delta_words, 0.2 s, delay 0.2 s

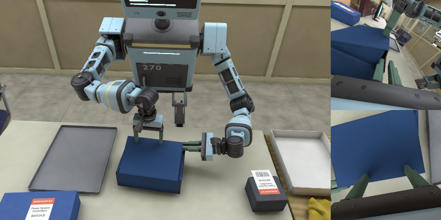R -58 784 793, 1 100 0, -99 1 14, 90. L 93 828 800, -97 19 18, 13 -27 96, 12. Base. Camera 934, 1 62 79, 100 -1 0

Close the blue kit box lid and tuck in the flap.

R left 1 down 42 away 10 tipaway 0 open 1 L right 43 up 35 near 7 tipaway 0
